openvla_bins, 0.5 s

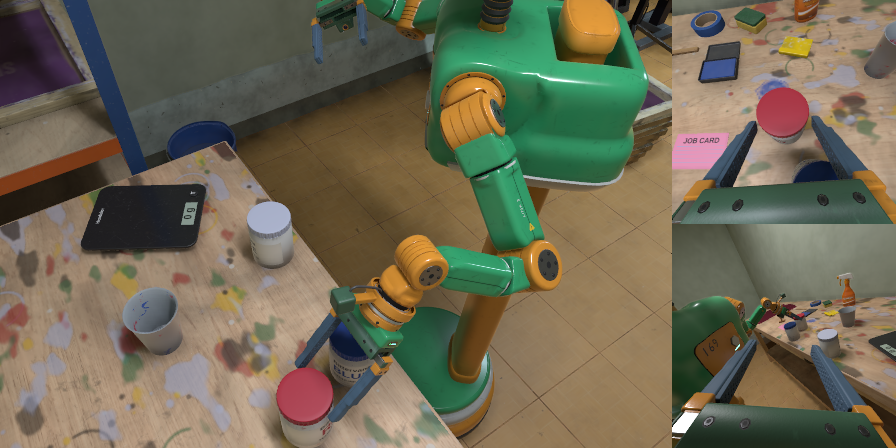R 8 -329 982, 4 83 -55, -90 27 35, 80. L -22 222 726, -56 77 32, -53 -62 57, 80. Camera 791, 0 -66 -75

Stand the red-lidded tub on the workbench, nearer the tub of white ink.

128 128 128 128 128 128 255 119 133 124 128 128 128 255
